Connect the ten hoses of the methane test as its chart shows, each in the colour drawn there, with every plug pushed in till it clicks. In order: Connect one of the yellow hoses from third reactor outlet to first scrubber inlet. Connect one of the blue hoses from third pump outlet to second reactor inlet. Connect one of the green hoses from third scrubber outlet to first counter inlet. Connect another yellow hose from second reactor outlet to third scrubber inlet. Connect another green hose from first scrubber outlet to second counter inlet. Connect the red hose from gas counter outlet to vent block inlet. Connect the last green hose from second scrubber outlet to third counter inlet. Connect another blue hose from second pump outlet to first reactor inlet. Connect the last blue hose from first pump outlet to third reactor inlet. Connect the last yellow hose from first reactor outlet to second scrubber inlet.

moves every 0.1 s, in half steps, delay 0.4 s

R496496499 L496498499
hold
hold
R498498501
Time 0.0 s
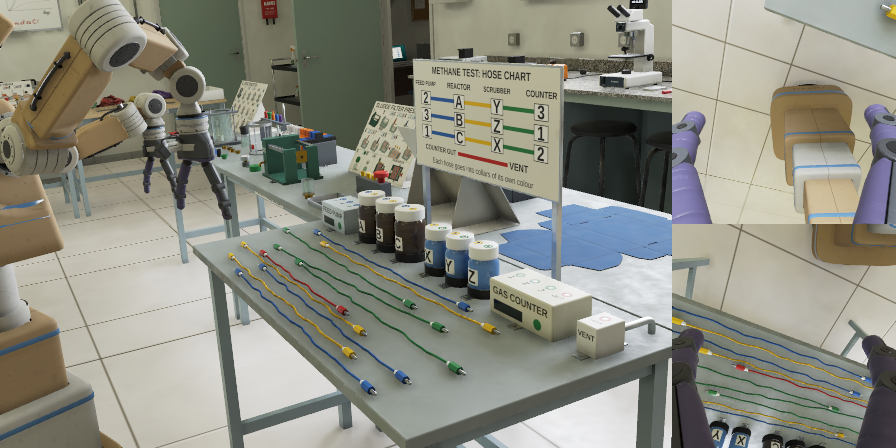C516 R427587594500600500428500569126t500426646i500574647e407502544 L371611740500600500573500431126t500575646i500426647e316574706

hold
hold
hold
R496496499
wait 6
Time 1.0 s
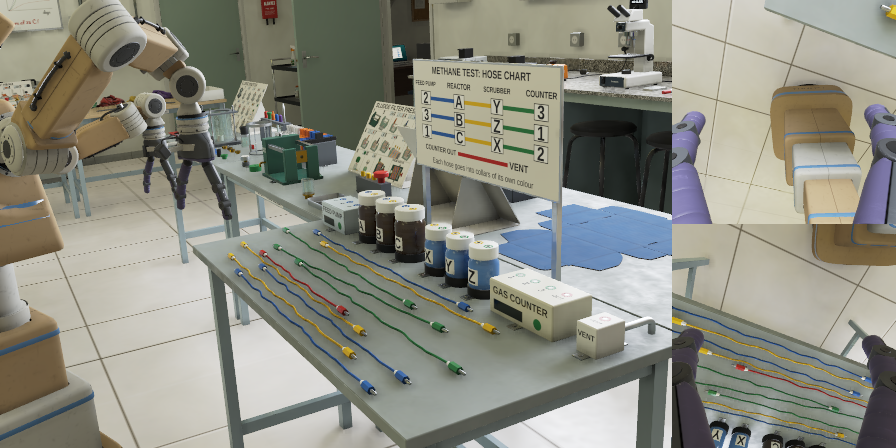C516 R427587594500600500428500569126t500426646i500574647e408502544 L371611740500600500573500431126t500575646i500426647e316574706

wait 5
R496502501 L496502499
R496516501e500512508 L496518499e502512501
R498534499e498528507 L498534499e502532501
R498544499e500538506 L498544501e502544499
R496546499e502540508 L498548501e502544499
R496540499e502536506 L498546501e502540501
R498526499e497532505 L496532499498500501500e505532503
Re493522504 L496516499e505520503
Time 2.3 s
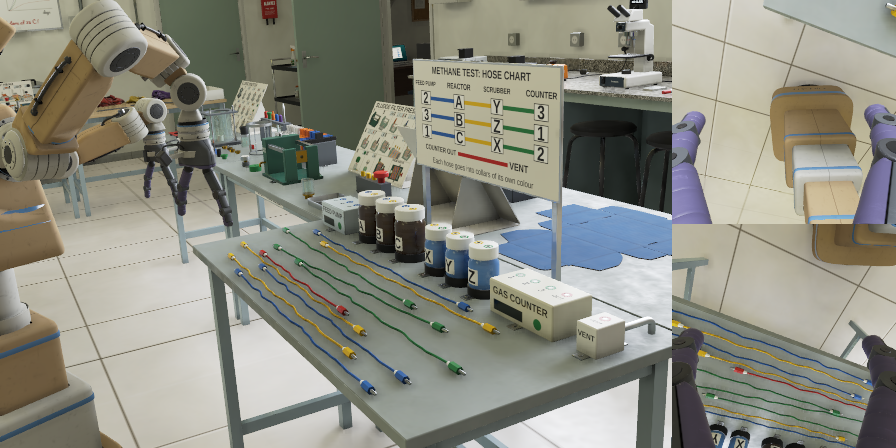C516 R427592594500600500428500569126t500426646i500574647e407505544 L371615740500600500573500431126t500575646i500426647e316578706

hold
L496496499
hold
hold
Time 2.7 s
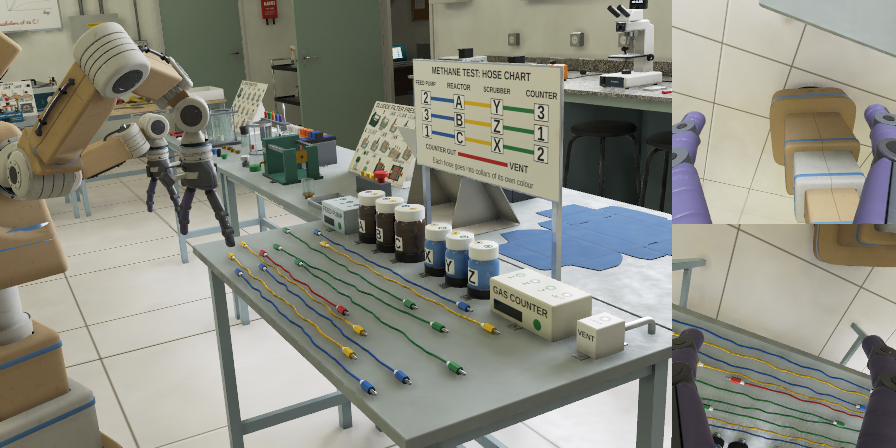C516 R427601594500600500428500569126t500426646i500574647e407514545 L371626740499600499573500431126t500575646i500426647e316588706

Rt500504500i500496500 Lt500496500i500505500
Rt500512500i500488500 Lt500488500i500512500
Lt500488500i500512500
Rt500510500i500489500 Lt500490500i500511500
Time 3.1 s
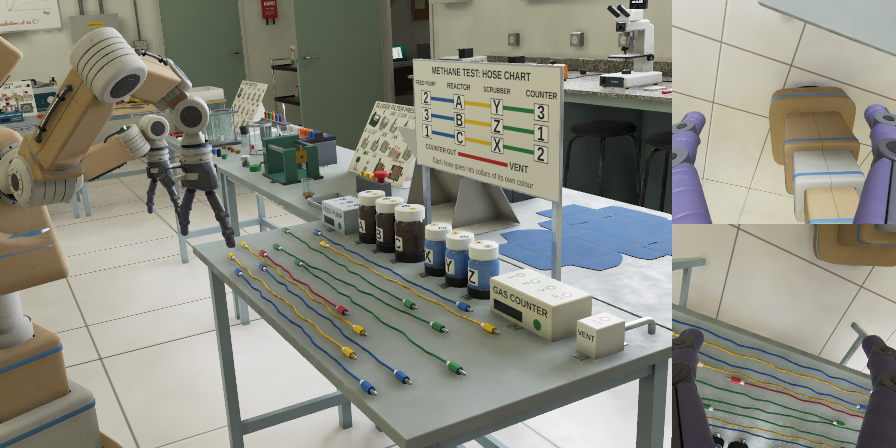C516 R427601594500600500428500569126t500426646i500574647e406515544 L371626740499600499572500431126t500575646i500426647e317589706

Rt500507500i500490500 Lt500493500i500511500
Rt500506500i500489500 Lt500495500i500511500
Rt500505500i500489500 Lt500495500i500511500
Rt500506500i500489500 Lt500494500i500511499
Rt500507500i500489496 Lt500493500i500511495
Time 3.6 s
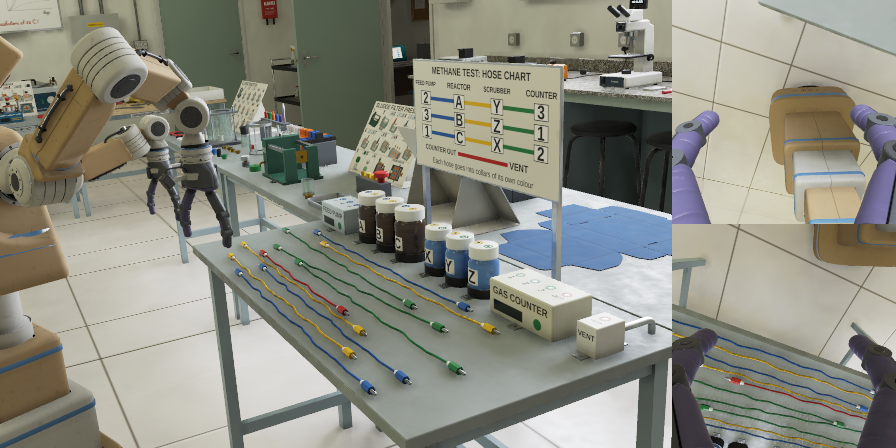C516 R427601594500600500428500569107t500438646i500561647e406515544 L371626740499600499572500431106t500562646i500439647e317589706

Rt500508499i500489491 Lt500492500i500512490
Rt500508499i500488485 Lt500492500i500513485
Rt500508496i500489487 Lt500492496i500511488
Rt500508494i500489492 Lt500492493i500510493
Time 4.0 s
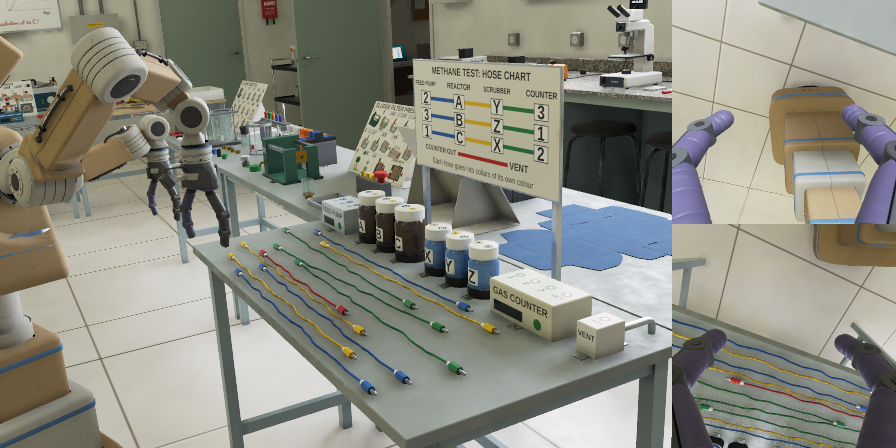C516 R427601594500600500428500569087t500445646i500549647e406515544 L371626740499600499572500431087t500555646i500452647e316589706

Rt500508491i500489497 Lt500492491i500510498
Rt500512487i500494499 Lt500488487i500506499
Rt500510490i500494500 Lt500489490i500505500
Rt500508494 Lt500491493i500503500
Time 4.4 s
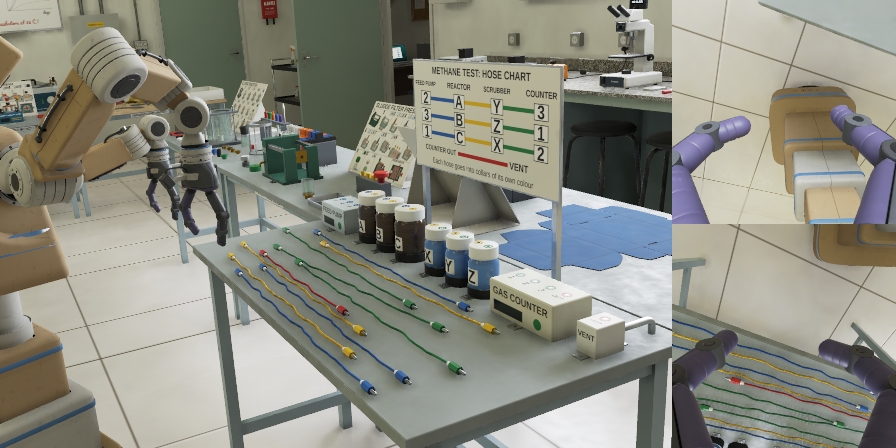C516 R427601594500600500428500569061t500455645i500533634e406515544 L371626740499600499572500431060t500545646i500468633e317589706

Rt500505498i500497500 Lt500494498
Rt500505500 Lt500495500
Rt500505500 Lt500495500
Rt500505499i500498499 Lt500495499i500502499
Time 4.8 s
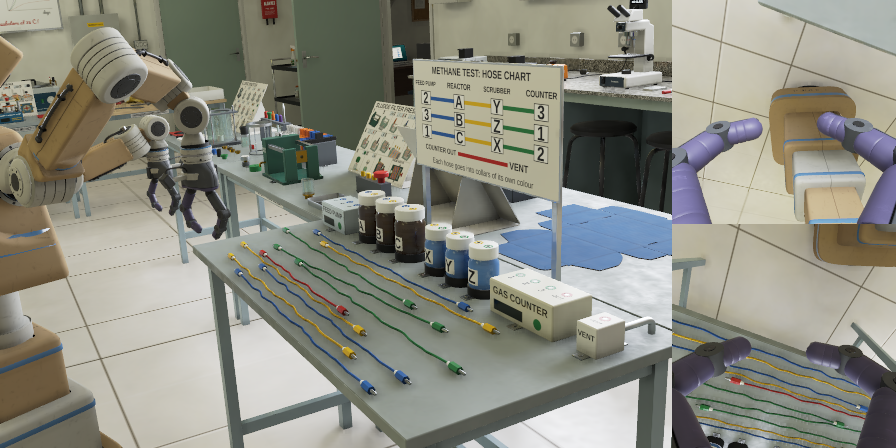C516 R427601594500600500428500569039t500469632i500524631e406515544 L371626740499600499572500431038t500531632i500477631e317589706

Rt500506498i500493497 Lt500493498i500507497
Rt500500499i500498499 Lt500500499i500503499
Rt500500501i500502501 Lt500501501i500498501
Lt500502501
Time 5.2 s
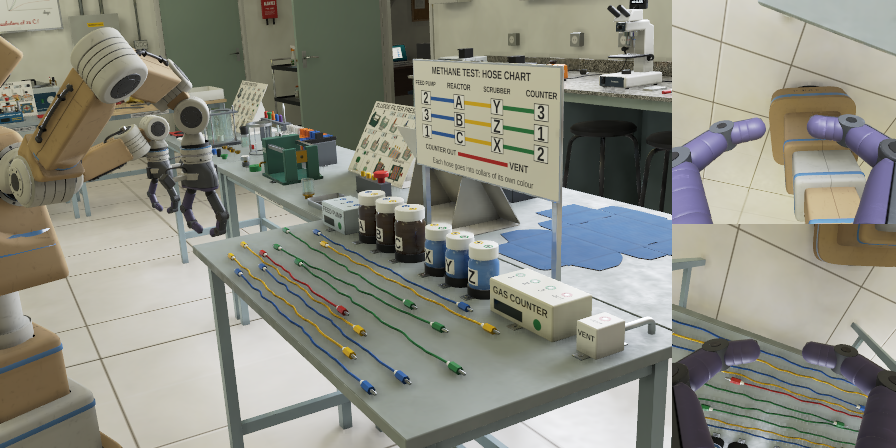C516 R427601594500600500428500569030t500475630i500521631e406515544 L371626740499600499572500431029t500524630i500479631e317589706

Ri500503501 Li500497501
hold
hold
R494496500
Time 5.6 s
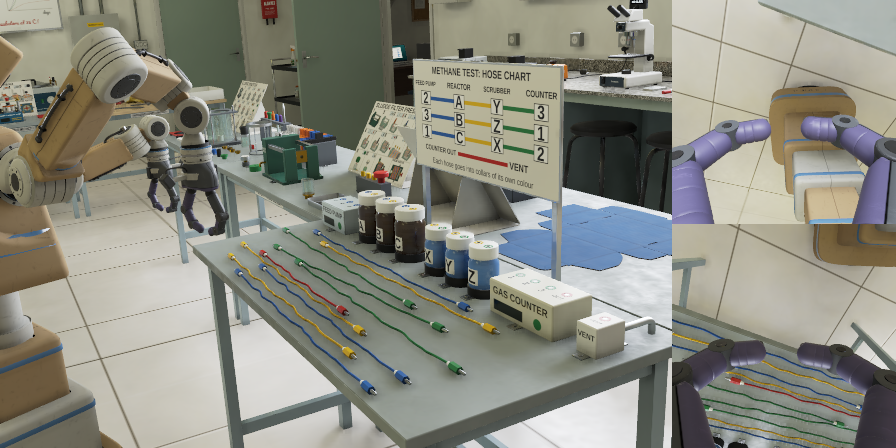C516 R427601594500600500428500569024t500478629i500518630e406515544 L371626740499600499572500431023t500521629i500482629e317589706

R494494500
hold
hold
hold
hold
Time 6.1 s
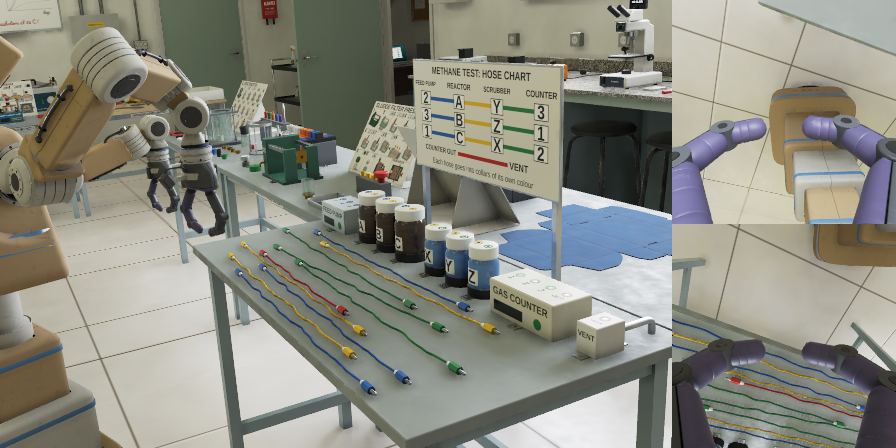C516 R427601594500600500428500569026t500478630i500521631e406515544 L371626740499600499572500431026t500522630i500479631e317589706

L497496505504500499500
L498490515512498497500
L500482529519498493500
L503474541528498490500
L505464548538498488500
L509454549543500484500
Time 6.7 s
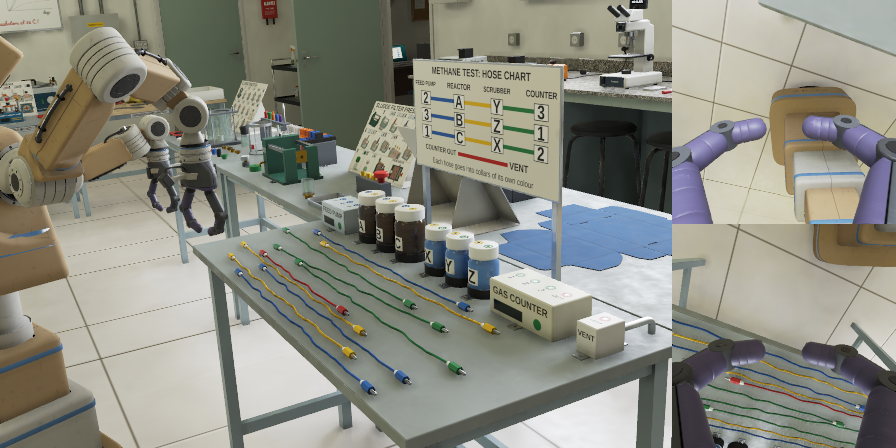C516 R427601594500600500428500569026t500478630i500521631e406514544 L371626740499600500572501431026t500522630i500479631e316589706

L514446546549504483500
L521440534555510481500
L533432514562520477500
L549432483564534475500
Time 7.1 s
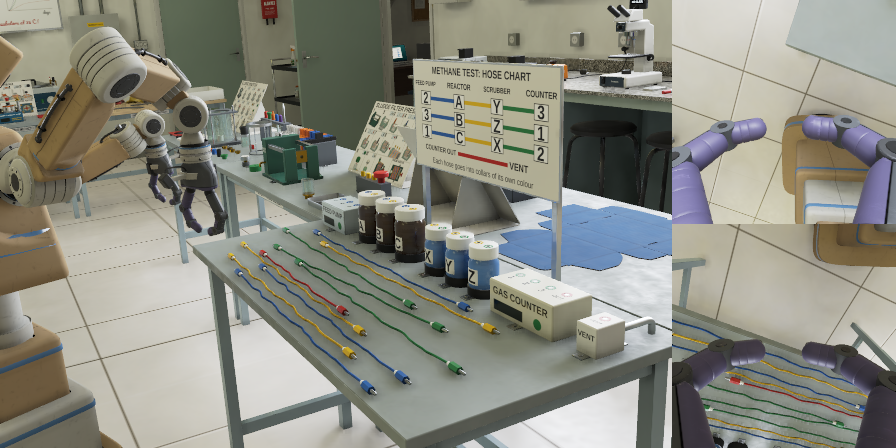C516 R427601594500600500428500569026t500478630i500521631e406514544 L372621749506598521574510433026t500522630i500479631e314591708

L570440446562550477500
L591458415557568483500e478492525
L603482391552582494500e489472528
L599516382546590510500e497456528
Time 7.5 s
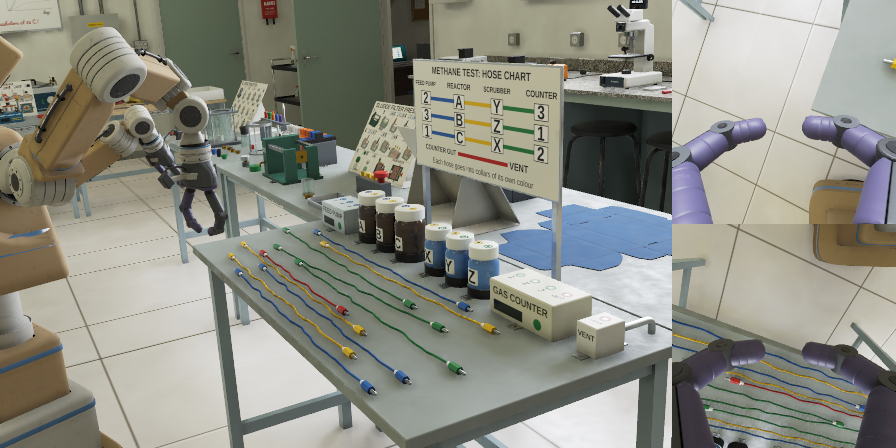C516 R427601594500600500428500569026t500478630i500521631e406515544 L379607758523579557571526435026t500522630i500479631e307595714

L581546393539588523500e503446526
L552574416530584535500e504438524
L515598446523576546500e504430522
L476608481516564554500e501428520
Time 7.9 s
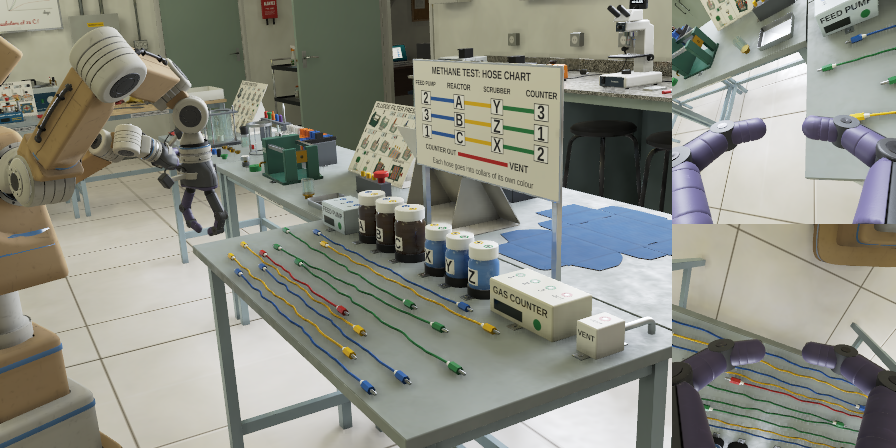C516 R427601594500600500428500569026t500478630i500521631e406514544 L399598740562545565541552425026t500522630i500479631e302593720

L439608519510552560500e497426519
L408596550503538564500e496422516
L385576572499524565500e498424509
L370548587494510564500e495432503
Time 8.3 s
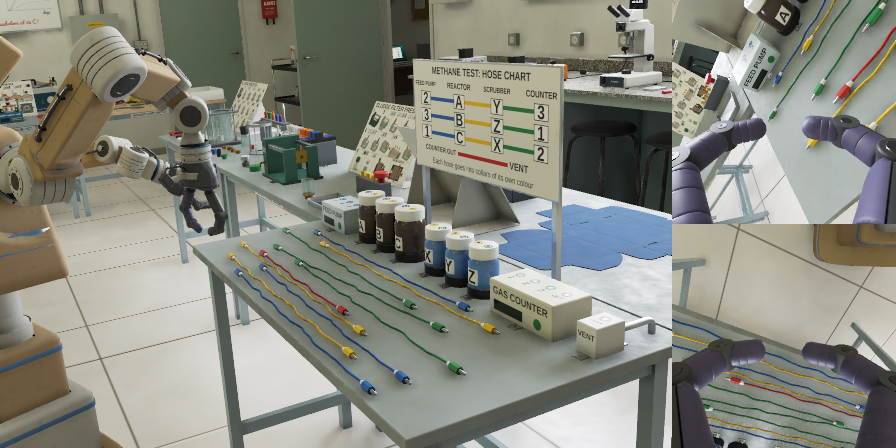C516 R427601594500600500428500569026t500478630i500521631e406514544 L412613721580550532481573434026t500522630i500479631e303581725

L365520590491498558500e496438499
L362498589489490553500e494438500
L370478578487482545500e497446495
L383464567487478537500e495454495
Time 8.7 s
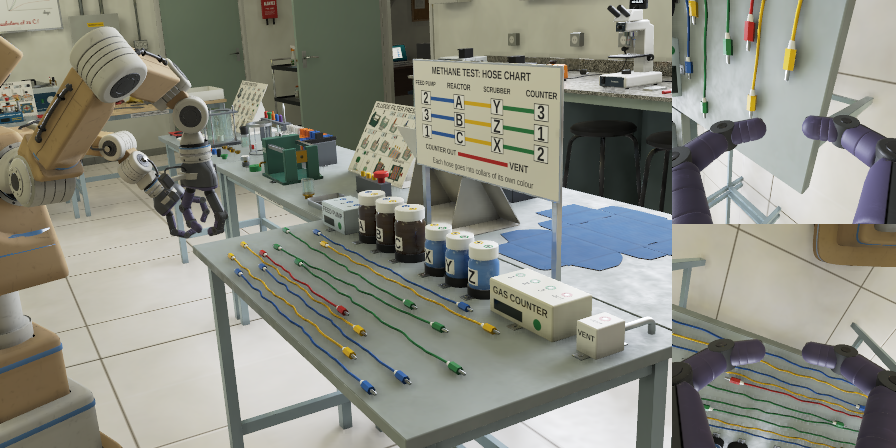C516 R427601594500600500428500569026t500478630i500521631e406514544 L394637729557581514434555450026t500522630i500479631e301565729

L401456554487478530500e498458492
L416456541490478523500e500466492
L433458528490480517500e500472492
L449464520493484512500
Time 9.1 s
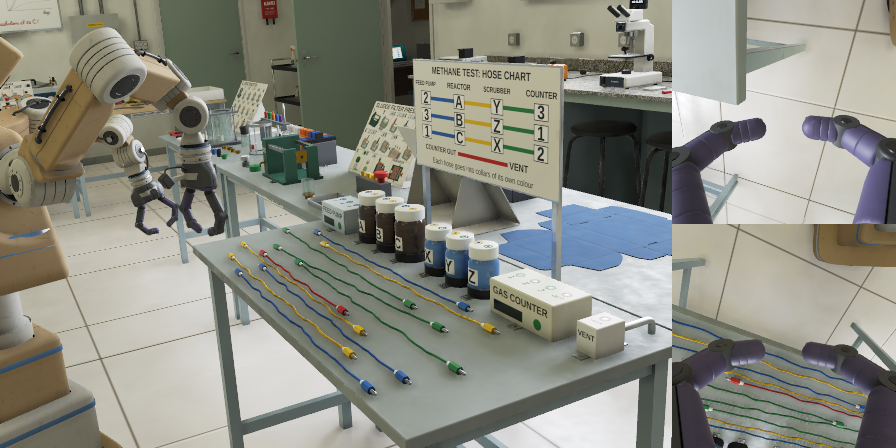C516 R427601594500600500428500569026t500478630i500521631e406515544 L364639747522597509422523442026t500522630i500479631e298553730

L468474511496488507500
L483486505
L492494500499498502500
hold
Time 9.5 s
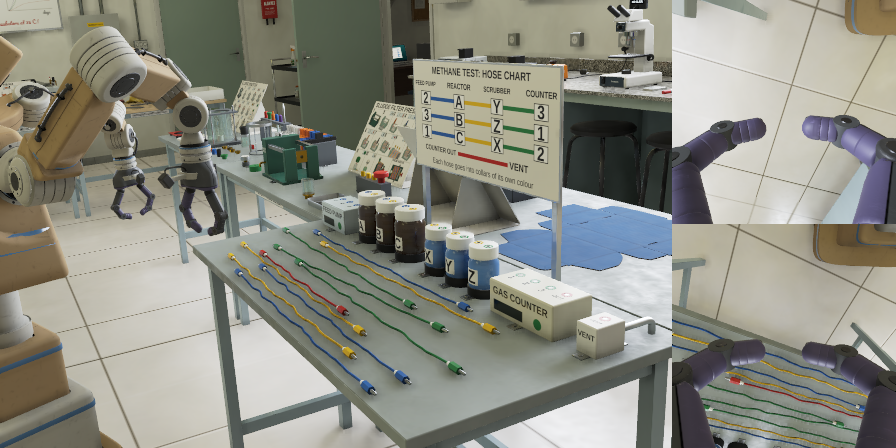C516 R427601594500600500428500569026t500478630i500521631e406514544 L345631756504600502429504429026t500522630i500479631e295544730

hold
hold
hold
hold
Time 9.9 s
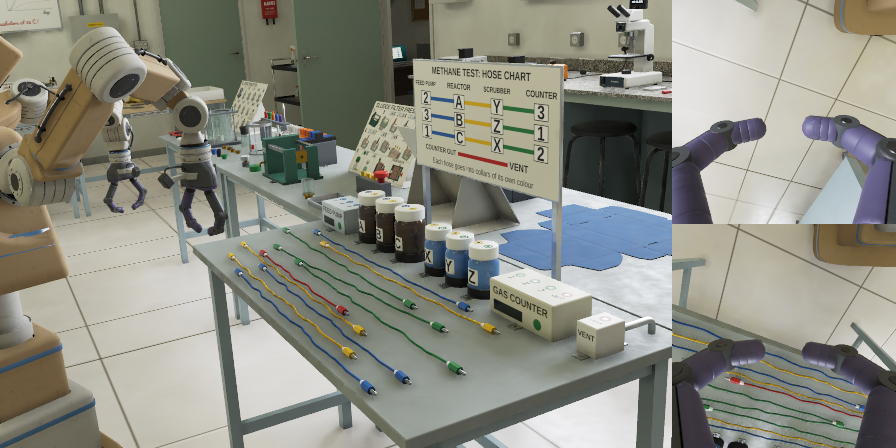C516 R427601594500600500428500569026t500478630i500521631e406515544 L340628758500600500433500425026t500522630i500479631e295543730

L496496499
L493496498
hold
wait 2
R498498499500502500500
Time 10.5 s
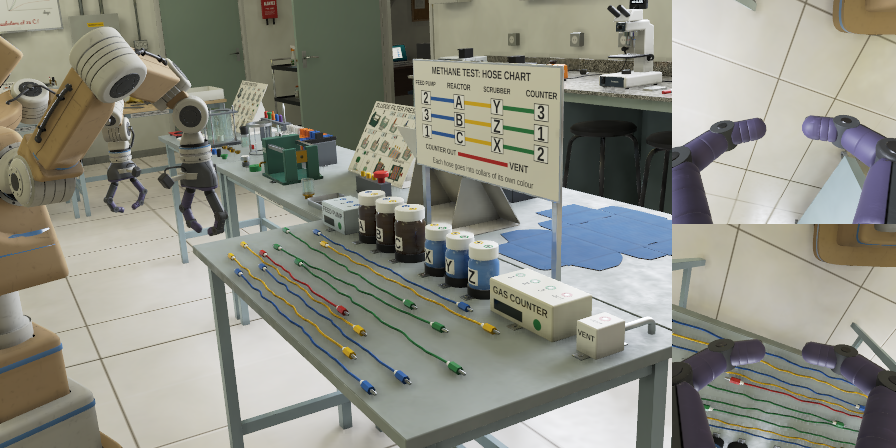C516 R427601594500600500428500569026t500478630i500521631e406515544 L340628758500600500433500425026t500522630i500479631e295543730

R503498497504506499500
R511496495508514500500
R518496491513524501500 L498496499
R525498487517532502500e499524467
R533502485520538505500e500532461
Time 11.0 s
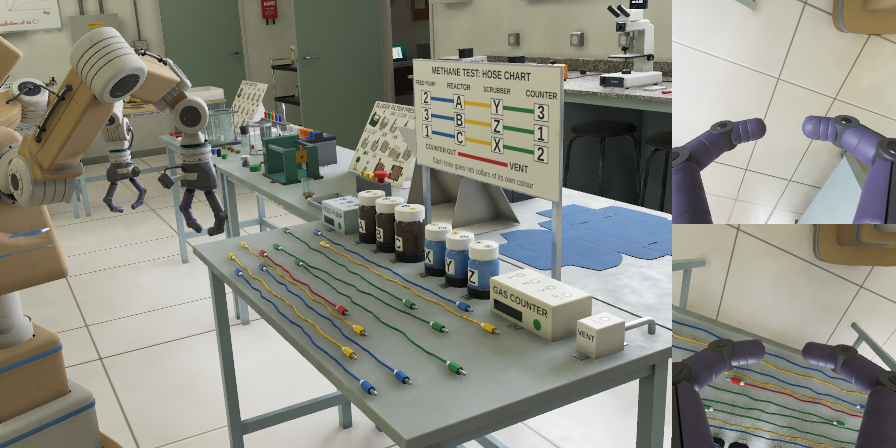C516 R427601594500600500428500570027t500478630i500521631e406515544 L340628758500600500433500425026t500522630i500479631e294543730

R537508484523544508500e505546455
R537518484526550512500e507562450
R536528486527552516500
R535540493529552521500
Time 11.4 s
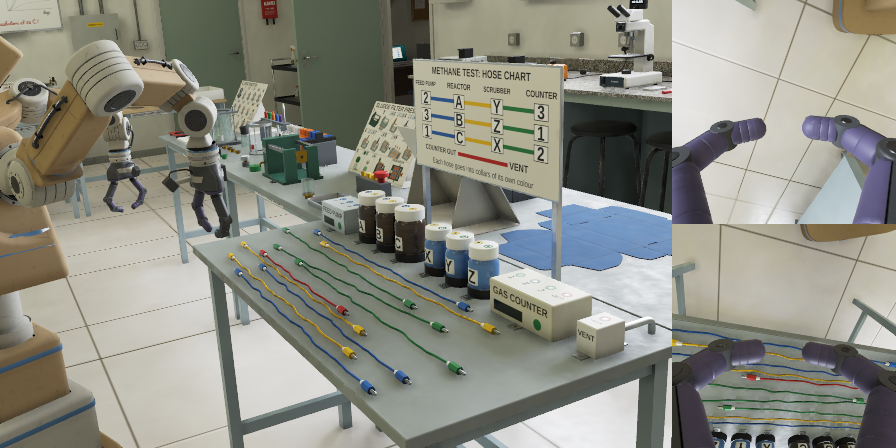C516 R432601592499599511443490582027t500478630i500521631e406519537 L340628758500600500433500425026t500522630i500479631e295542730

R531552506526550526500e524594475
R523562523522546529500e532604489
R515570540520542534500e537602507
R507572556516536535500e541594530
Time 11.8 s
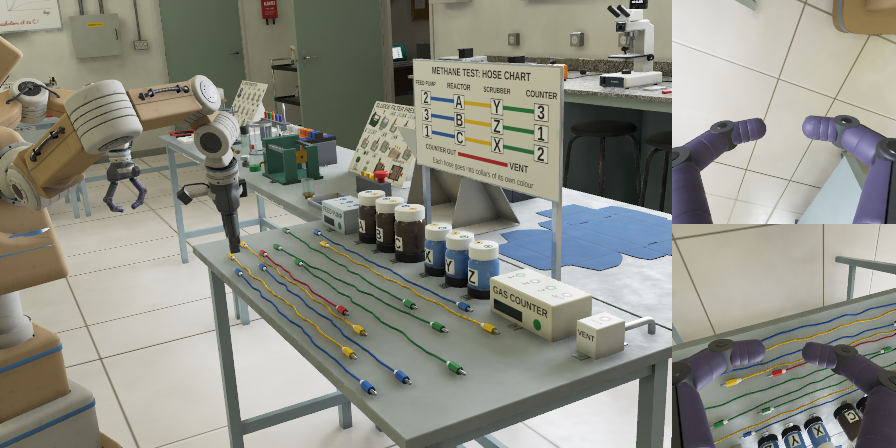C516 R441606590496595532480468592027t500478630i500521631e407533526 L340628758500600500433500425026t500522630i500479631e295542730

R497574575509528535500e548592547
R493568591502522531500e554578568
R491556598495516526500e552554585
R491542598489510520500e551530598
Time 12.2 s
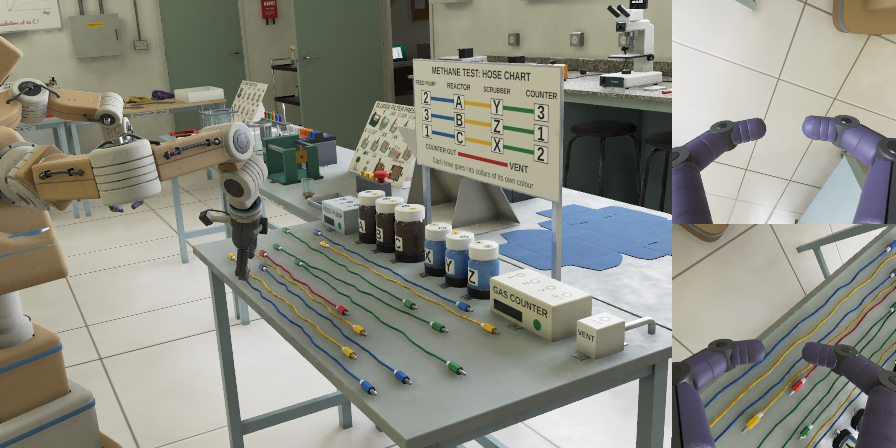C516 R446621596488585550521453586027t500478630i500521631e413553524 L340628758500600500433500425026t500522630i500479631e295542730

R493532591482508511500e547514605
R497520582476506504500e538494610
R502510570472506497500e531476610
R512500553471508491500e521462602
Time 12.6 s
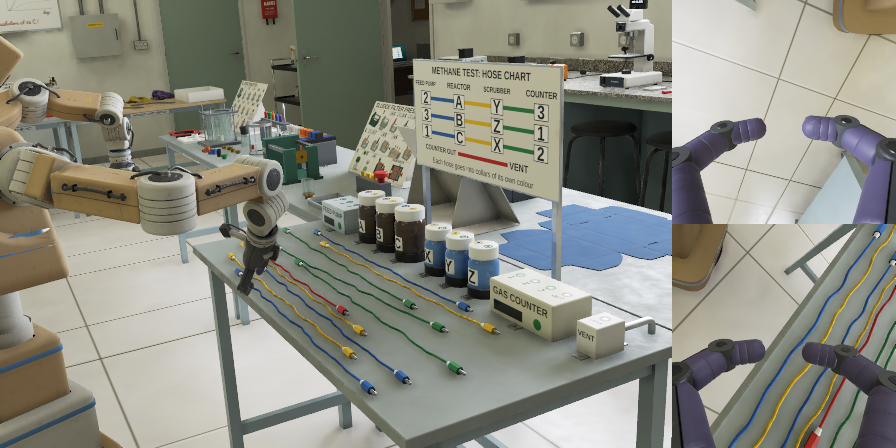C516 R445635617476581553543460581027t500478630i500521631e423570538 L340628758500600500433500425026t500522630i500479631e295543730

R522490537472510487500e512452592
R532478527472510481500e502448584
R538468517475512478500e497450575
R540462510479512477500e490450563
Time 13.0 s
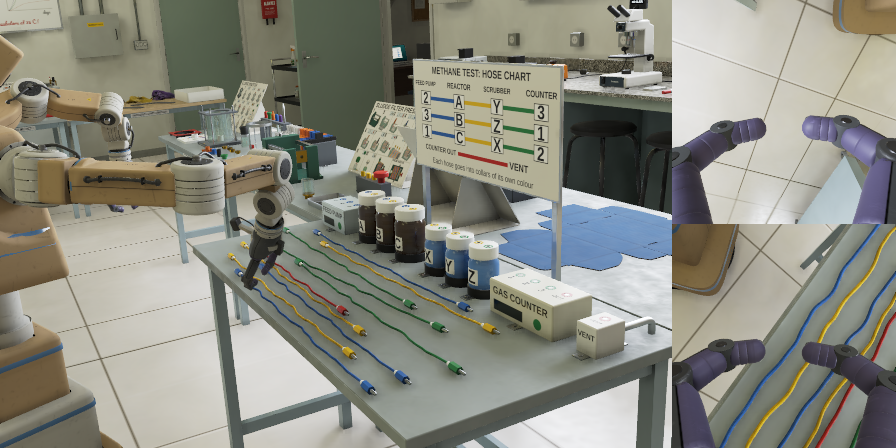C516 R446640633475589538548477585027t500478630i500521631e432569560 L340628758500600500433500425026t500522630i500479631e294542730

R539460506481512476500e488454557
R536464503484512477500e488464547
R530464502489508482500e488470534
R518474499494506487500e491476527
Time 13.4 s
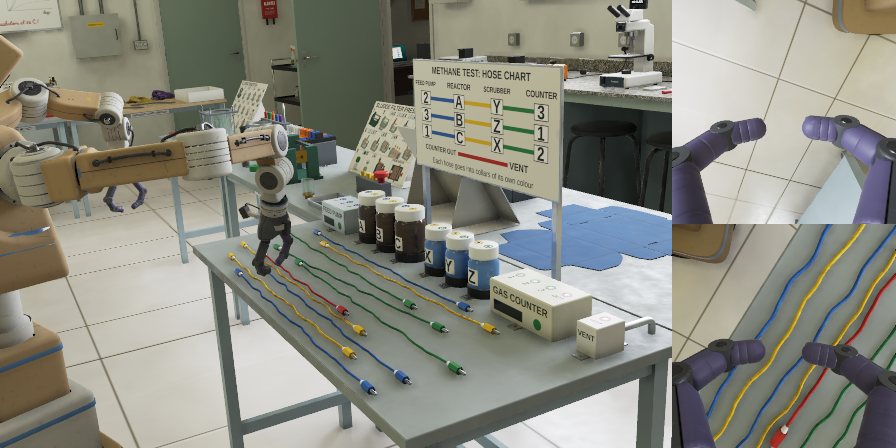C516 R454635638490597522553487584027t500478630i500521631e433558577 L340627758500600500433500425026t500522630i500479631e294542730

R508486498e494490518
hold
hold
hold
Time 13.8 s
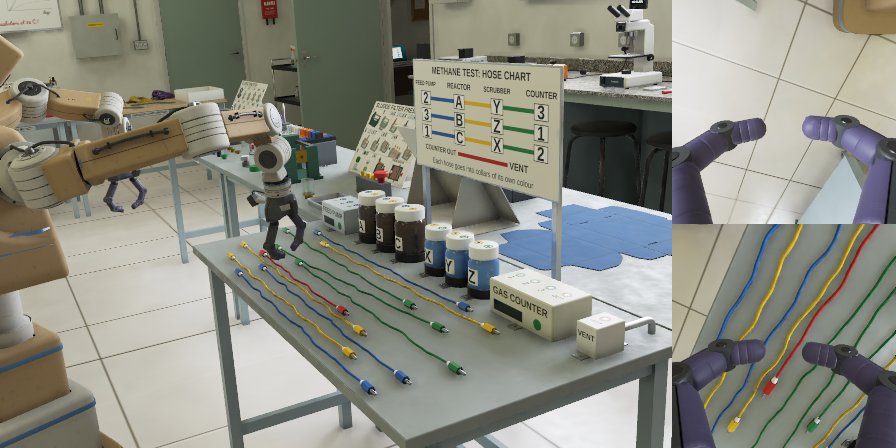C516 R463629639506599512557487581027t500478630i500521631e430549586 L340628758500600500433500425026t500522630i500479631e294542730

hold
B503498498
B508494495
B513490491
B518486488
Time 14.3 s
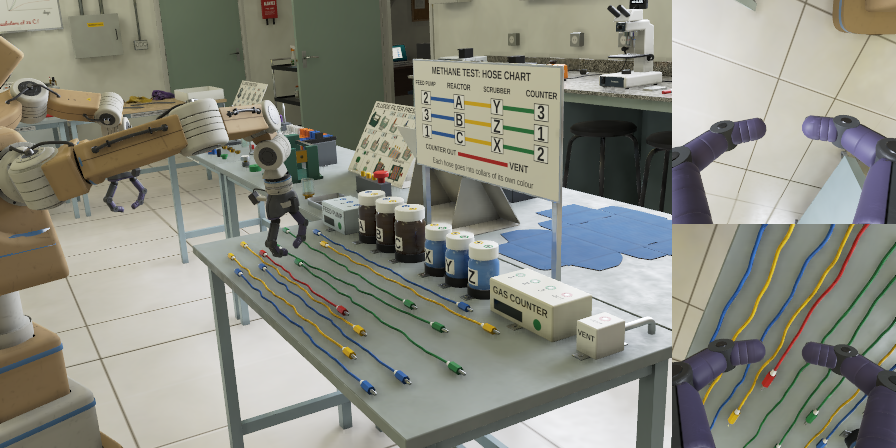C516 R464628639507599511558487580027t500478630i500521631e430547586 L340628758500600500433500425026t500522630i500479631e294542730

R499498496500500500500 B522483486
B526480483
B529477480
B533474478
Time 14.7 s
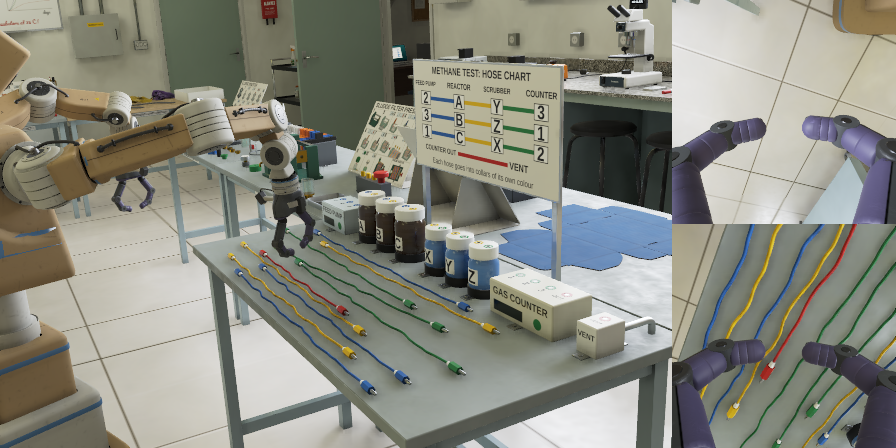C516 R469628637508599511560487579027t500478630i500521631e433547585 L348628758500600500432500427026t500522630i500479631e300542731

R499498498 B535472476
B538470474
B540469474
B540468473
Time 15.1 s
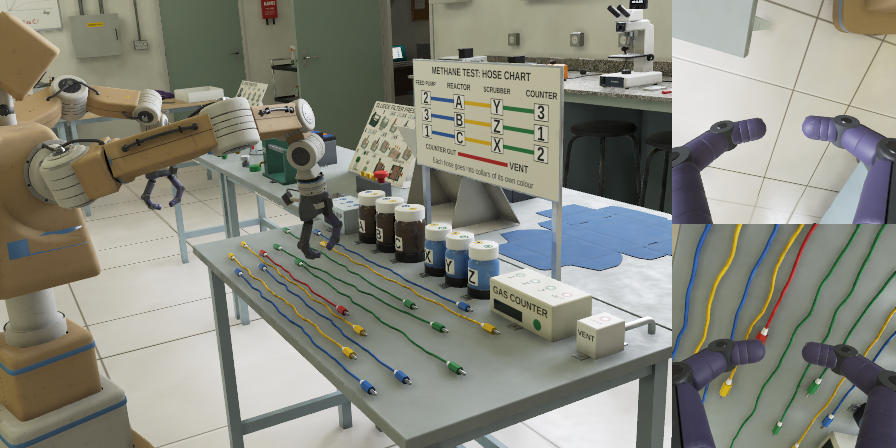C516 R485627629508599510564487576027t500478630i500521631e446547580 L371628758500600500428500431026t500522630i500479631e320542733

B541467472
B540469473
B539469474
B538470475
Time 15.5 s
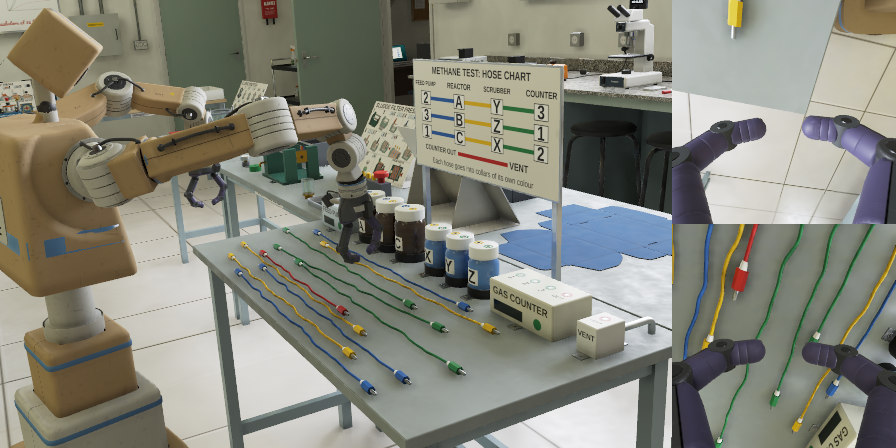C516 R507627618509599510570487571027t500478630i500521631e463547573 L403628755500600500423500436026t500522630i500479631e349542734

B536472476
B533474478
B530476480
B526479482
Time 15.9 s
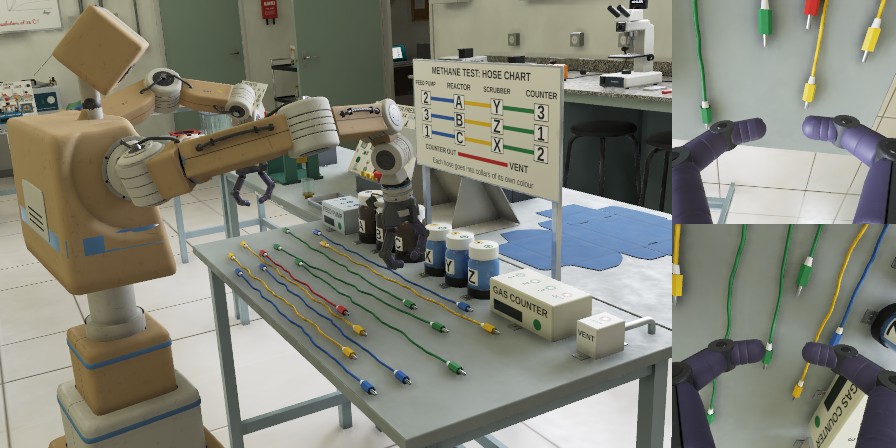C516 R528628604510599509575487565027t500478630i500521631e481547562 L436628749499600500418500443026t500522630i500479631e381542732

B523482484
B518486488
B514489491
B509493494
